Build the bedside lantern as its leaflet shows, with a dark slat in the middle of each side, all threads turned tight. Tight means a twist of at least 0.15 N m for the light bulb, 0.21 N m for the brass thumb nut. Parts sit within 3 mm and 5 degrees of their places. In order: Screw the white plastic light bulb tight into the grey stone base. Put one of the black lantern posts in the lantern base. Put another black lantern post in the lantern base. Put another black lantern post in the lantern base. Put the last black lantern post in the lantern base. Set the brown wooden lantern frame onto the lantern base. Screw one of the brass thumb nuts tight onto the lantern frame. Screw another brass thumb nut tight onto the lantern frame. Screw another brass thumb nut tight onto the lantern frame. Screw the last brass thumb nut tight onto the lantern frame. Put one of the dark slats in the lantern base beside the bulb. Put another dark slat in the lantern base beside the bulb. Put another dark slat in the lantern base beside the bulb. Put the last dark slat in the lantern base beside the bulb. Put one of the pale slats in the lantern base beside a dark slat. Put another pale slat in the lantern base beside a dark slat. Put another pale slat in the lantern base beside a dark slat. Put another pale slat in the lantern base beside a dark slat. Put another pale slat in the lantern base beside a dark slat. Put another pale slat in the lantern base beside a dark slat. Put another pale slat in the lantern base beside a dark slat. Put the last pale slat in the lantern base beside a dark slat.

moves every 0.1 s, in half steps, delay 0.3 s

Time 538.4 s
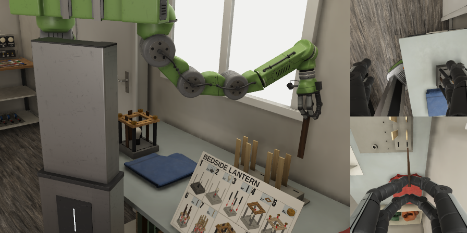C520 R633603573519596482575497566000t518494646i518509646m482506645r482496645e553576568 L363617690500600500585500553126t518574647i518426647m482426647r482574647e378582620

R398498584500478503500
R400500583500476503500
R401500585500476503500
R404500588500476503500
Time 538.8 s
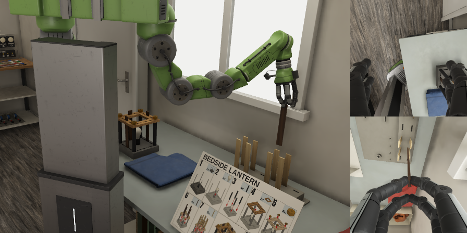C520 R611599593523596485562497579000t518494646i518509646m482506645r482496645e536578575 L363617691500600500585500553126t518574647i518426647m482426647r482574647e378582620

R405500589500474503500
R406502591500472503500
R408502592498472501500
R409502591498472501500
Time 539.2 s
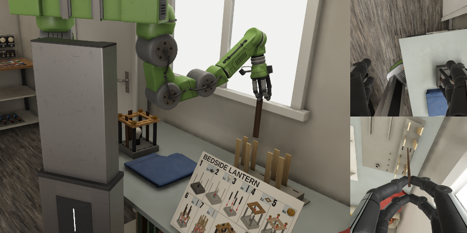C520 R593599610524596489548498588000t518494646i518509646m482506645r482496645e524578579 L363617690500600500585500553126t518574647i518426647m482426647r482574647e378582620

R412500591500470503500
R410498588501470502500e459476522 Le500502503
R407500585501470502500
R402500579501470502500
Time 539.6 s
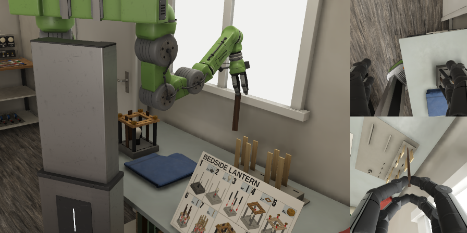C520 R571599633526596494526499597000t518494646i518509646m482506645r482496645e511577586 L362617691500600500585500553126t518574647i518426647m482426647r482574647e378582620

R398502572501470502500
R394498567501470502500
R390498562500470500500
R388498554500470500500
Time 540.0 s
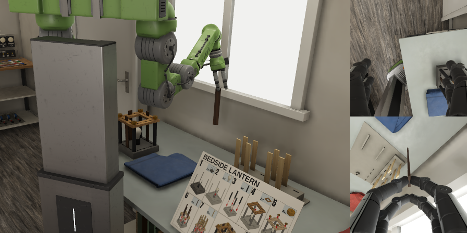C520 R550599651527596500503499600000t518494646i518509646m482506645r482496645e502574590 L362617690500600500585500553126t518574647i518426647m482426647r482574647e378582620

R384498546501470502500
R382498541500470503500
R380500535500468503500
R377500526501468502500
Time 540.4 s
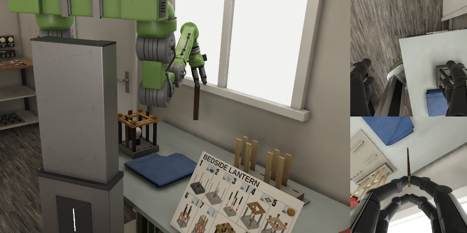C520 R528599663526596504483500599000t518494646i518509646m482506645r482496645e495574593 L362617691500600500585500553126t518574647i518426647m482426647r482574647e378582620

R377498519501470502500
R377498513501470502500
R376500509500470500500
R380500505498472501500
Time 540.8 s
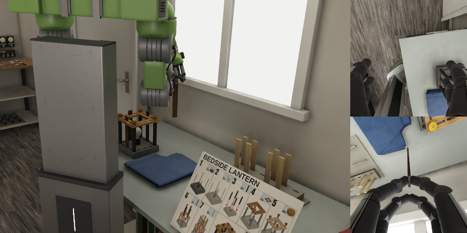C520 R502599671524596510461500592000t518494646i518509646m482506645r482496645e485575596 L362617691501600500585500553126t518574647i518426647m482426647r482574647e378582620

R389500503500474503500
R416510501501480502500
R455524499501488502500
R485526497
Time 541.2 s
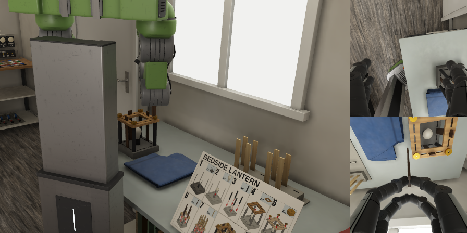C520 R474600674522596515442501581000t518494646i518509646m482506645r482496645e475575597 L362617691501600500585500553126t518574647i518426647m482426647r482574647e378582620

R497512497
R502502496
hold
hold
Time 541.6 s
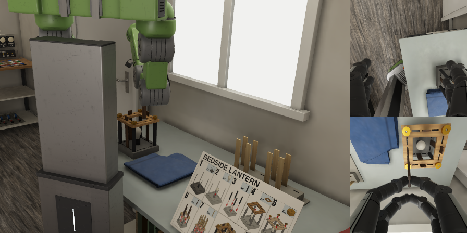C520 R465604674520596517436500577000t518494646i518509646m482506645r482496645e470578597 L362617691501600500585500553126t518574647i518426647m482426647r482574647e378582620

hold
hold
R506498498
hold
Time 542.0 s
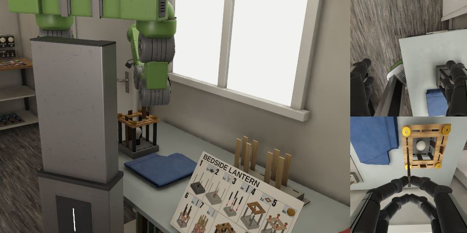C520 R465604674520597517436500577000t518494646i518509646m482506645r482496645e470579597 L362617691501600500585500553126t518574647i518426647m482426647r482574647e378582620

hold
hold
hold
R502502496
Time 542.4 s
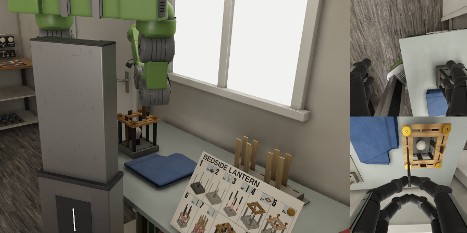C520 R465604674520597517436500577000t518494646i518509646m482506645r482496645e470579597 L362617691501600500585500553126t518574647i518426647m482426647r482574647e378582620

R503506495
R506508495501498502500
R506508495
R505508496
R503510497
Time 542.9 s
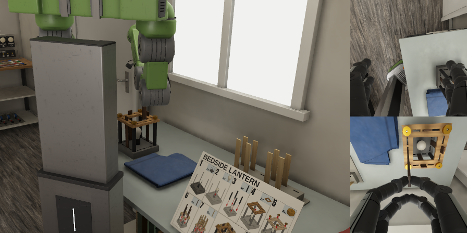C520 R466605674520597517436500577000t518494646i518509646m482506645r482496645e470579597 L362617691501600500585500553126t518574647i518426647m482426647r482574647e378582620

R503508497
R502508496
R502510496
R502510496
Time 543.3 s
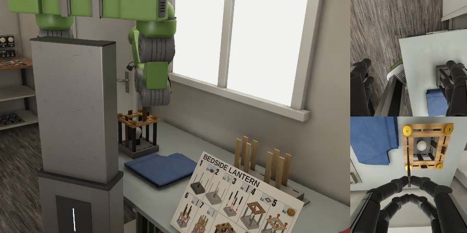C520 R466607674519597517435499576000t518494646i518509646m482506645r482496645e471582596 L362617691501600500585500553126t518574647i518426647m482426647r482574647e378582620

R502506496
hold
hold
hold
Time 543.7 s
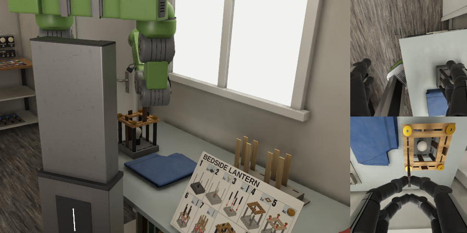C520 R466610674519597517435499576000t518494646i518509646m482506645r482496645e471584596 L362617691501600500585500553126t518574647i518426647m482426647r482574647e378582620

R502524499
R502550499
R503570497e501546492
R503580497e504548486
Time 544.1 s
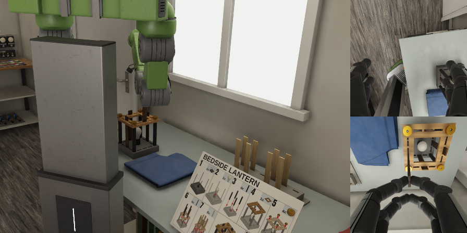C520 R466612674519597517435499576000t518494646i518509646m482506645r482496645e471585595 L362617691501600500585500553126t518574647i518426647m482426647r482574647e378582620

R502584496
R502578496
R500566497
R500552497
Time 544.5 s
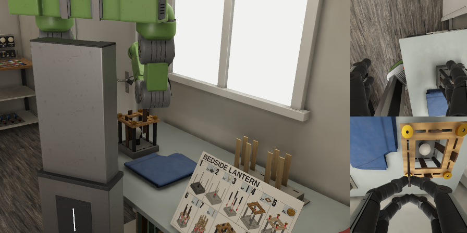C520 R466627674519597517435499576000t518494646i518509646m482506645r482496645e471593594 L362617691501600500585500553126t518574647i518426647m482426647r482574647e378582620

R502544496
R502540496
R502530496
R502520496
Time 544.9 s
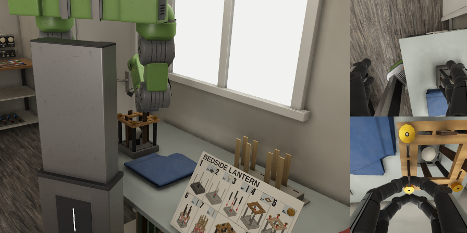C520 R466640674519597517435499576000t518494646i518509646m482506645r482496645e472601591 L362617691501600500585500553126t518574647i518426647m482426647r482574647e378582620

R500514497
R502512499
hold
hold
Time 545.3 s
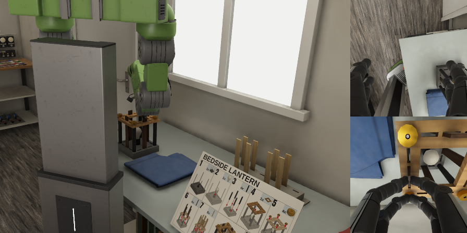C520 R466647674519597517435499576000t518494646i518509646m482506645r482496645e472605590 L362617691501600500585500553126t518574647i518426647m482426647r482574647e378582620

R502498496
hold
Rt500519489i500470483m500474484r500526483
Rt500507497i500489496m500490496r500510496
Rt500499500i500501500m500501500r500499500
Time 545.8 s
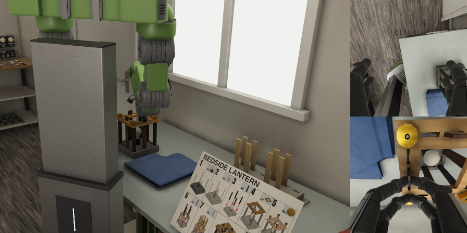C520 R466648674519597517435499576000t518494646i518509646m482506645r482496645e472605590 L362617691501600500585500553126t518574647i518426647m482426647r482574647e378582620

Rt500499500m500501500r500499500
Rt500499499i500501499m500501499r500499499
Rt500498499i500502499m500502499r500499499
Rt500495500i500505500m500505500r500494500
Rt500494500i500505500r500493500
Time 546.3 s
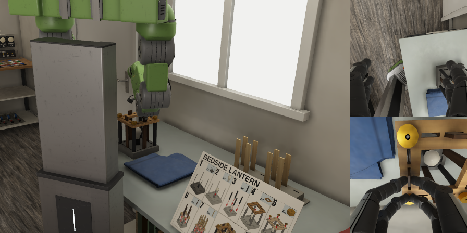C520 R466648674519597517435499576003t518492647i518511647m482508646r482494646e472605590 L362617691501600500585500553126t518574647i518426647m482426647r482574647e378582620

Ri500502500m500504501r500493501
Rt500498500
hold
hold
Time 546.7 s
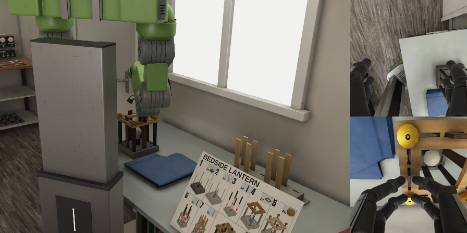C520 R466648674519597517435499576013t518487646i518515646m482512646r482489646e472605590 L362617691501600500585500553126t518574647i518426647m482426647r482574647e378582620

R500488500t500496500i500504500m500505500r500495500
R500474500
R502458499500502500500
R510448494500504500500
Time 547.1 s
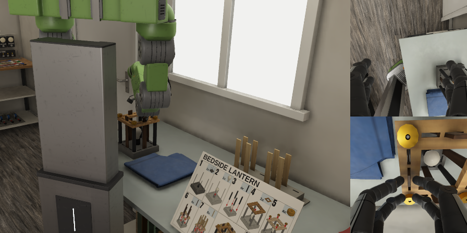C520 R466647674519597517435499576015t518485646i518515646m482514646r482485646e472605590 L362617691501600500585500553126t518574647i518426647m482426647r482574647e378582620

R548458480500518500500
R588478464500532500500
R611492455500540500500
R620502450500542500500
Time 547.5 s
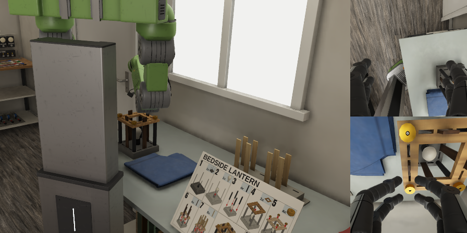C520 R468639673520597517437499578021t518482646i518519646m482518646r482482646e472602591 L362617691501600500585500553126t518574647i518426647m482426647r482574647e378582620

R622506448499544498500
R620506450499546498500e533500477
R619506448499548498500
R619506445499548498500
